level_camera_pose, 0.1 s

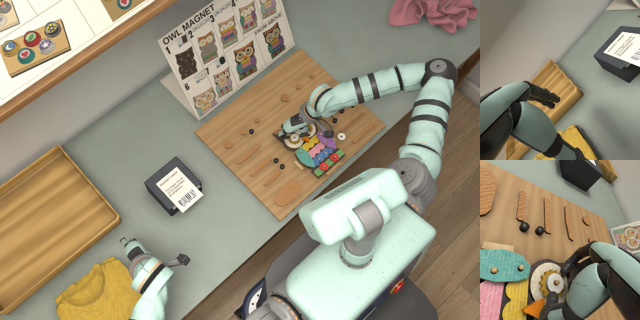R 193 1399 644, 18 98 -2, -98 18 -5, 18, tips 14 18 91, 14 61 92, 5 37 62. L -210 1241 247, 1 100 0, 67 -1 -74, 81, tips 13 10 103, 18 -89 104, 3 -90 105. Base. Camera 1431, 2 93 38, 100 -2 0
R548850411518598498402518495018t500500500i500500500m500500500 L447810312501600500567499426081t500500500i500500500m500500500 B500500500

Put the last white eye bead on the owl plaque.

R548849411518598498402518495019
